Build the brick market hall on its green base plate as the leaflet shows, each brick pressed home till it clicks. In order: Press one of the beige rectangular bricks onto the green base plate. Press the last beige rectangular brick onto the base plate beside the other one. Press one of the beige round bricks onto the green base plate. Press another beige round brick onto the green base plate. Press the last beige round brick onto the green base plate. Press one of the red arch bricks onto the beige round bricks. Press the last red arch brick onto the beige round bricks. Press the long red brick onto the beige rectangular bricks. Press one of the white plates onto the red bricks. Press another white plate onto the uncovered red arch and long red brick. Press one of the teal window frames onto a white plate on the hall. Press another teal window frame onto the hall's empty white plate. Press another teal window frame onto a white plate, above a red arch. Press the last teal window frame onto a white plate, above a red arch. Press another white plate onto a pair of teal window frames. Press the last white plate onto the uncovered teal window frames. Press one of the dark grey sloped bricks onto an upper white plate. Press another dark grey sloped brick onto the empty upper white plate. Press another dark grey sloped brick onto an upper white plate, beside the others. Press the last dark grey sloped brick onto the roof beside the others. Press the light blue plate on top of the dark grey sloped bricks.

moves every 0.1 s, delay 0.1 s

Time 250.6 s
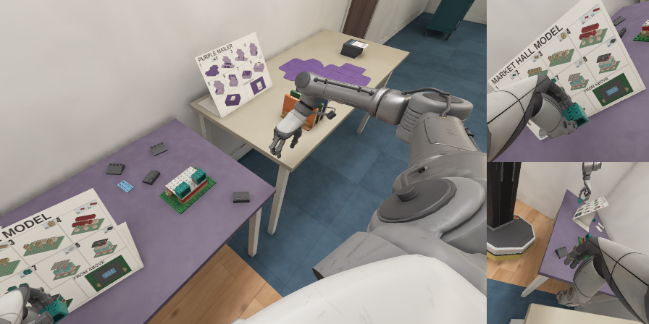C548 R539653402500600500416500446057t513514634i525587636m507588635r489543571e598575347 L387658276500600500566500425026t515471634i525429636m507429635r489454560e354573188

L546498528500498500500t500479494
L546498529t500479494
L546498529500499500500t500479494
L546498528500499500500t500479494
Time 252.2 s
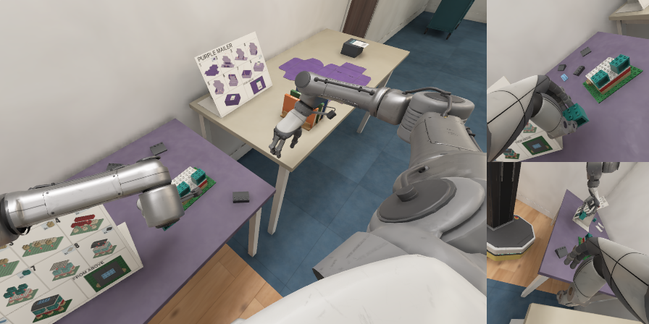C548 R539653401500600500416500446057t513514634i525587636m507588635r489543571e598575346 L441656337500600499573499432026t515471634i525429636m507429635r489454560e387578277

L488497552501499500500t499479494
L488497552501499500500t499479494
L488497552502498500500t499479494
L488498549t499480494e526504515
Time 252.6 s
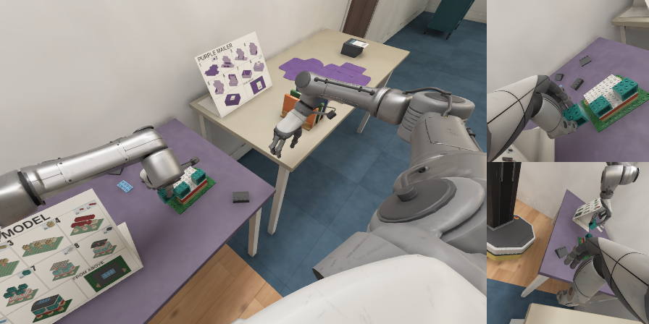C548 R539653401500600500416500446057t513514634i525587636m507588635r489543571e599575346 L436655360500600499574499433026t515471634i525429636m507429635r489454560e394575284

L489500546501499500500t499480494
L490503536501499500500t499479494
L493505525502499500500t499479494
L496506513t499479494
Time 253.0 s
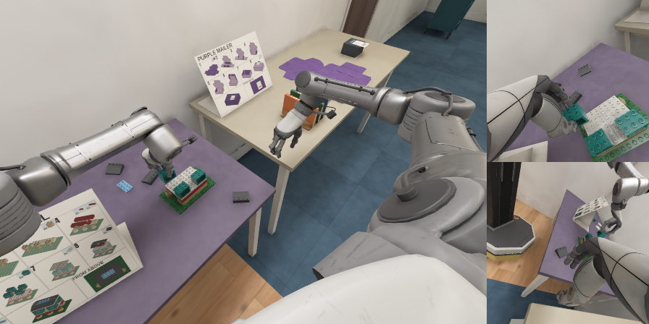C548 R539653401500600500416500446057t513514634i525587636m507588635r489543571e599575346 L432655378500600499576499435026t515471634i525429636m507429635r489454560e406575290

L498506504501499500500t499480494
L498504499t499480494
Lt499480494
Lt499480494
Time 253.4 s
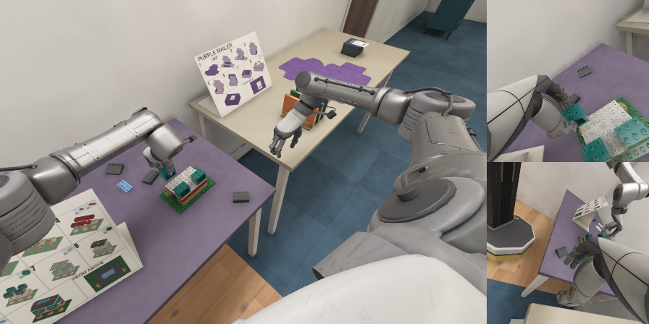C548 R539653401500600500416500446057t513514634i525587636m507588635r489543571e599575346 L431657381500600500577500436026t515471634i525429636m507429635r489454560e410576292

Lt499479494
Lt499479494
Lt499480494
Lt499480494
Lt499480494
Lt499480494
Lt499480494
Lt499480494
L499499498t498480494
Lt498480494
L499498498t498480494
Lt498480494
Lt498480494
